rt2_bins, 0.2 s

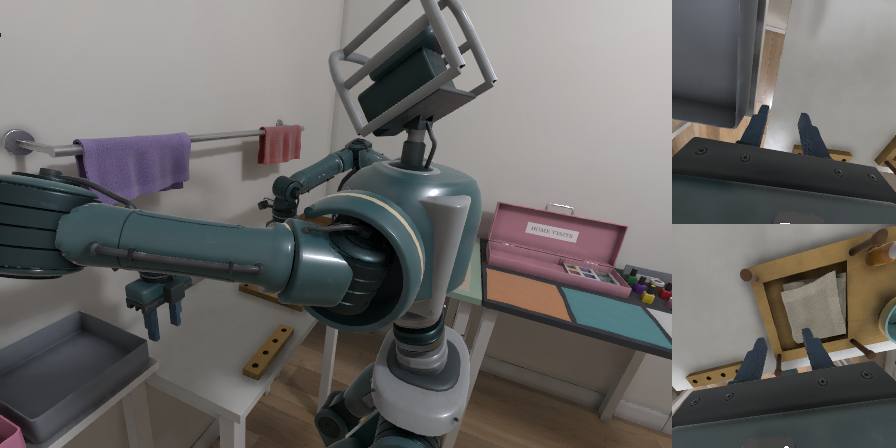R 387 -184 134, 7 -2 -100, 0 -100 2, 50. L 429 186 117, 0 -1 -100, 0 -100 1, 42. Base. Camera -58 582 586, 32 -88 -36, -92 -38 10

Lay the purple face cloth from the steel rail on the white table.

0 127 136 144 131 128 128 139 128 128 128 128 128 128 158 128 128 128
